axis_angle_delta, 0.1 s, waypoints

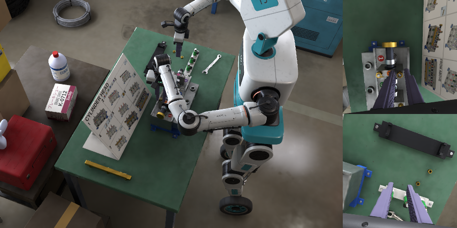R 420 -311 922, -1 0 -100, -8 -100 0, 32. L 481 48 981, 0 0 -100, 99 -14 0, 21. Base. Camera 401 1168 2517, 1 -56 -83, -100 -8 4

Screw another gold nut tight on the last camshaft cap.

right position: 0.1 0.1 0.1; rotation: -0.29 -0.11 -0.95 0.6
left position: 0.0 0.0 0.0; rotation: 0.00 -0.05 1.00 2.1; gripper: 0.0
base: 0.0 0.0 0.0
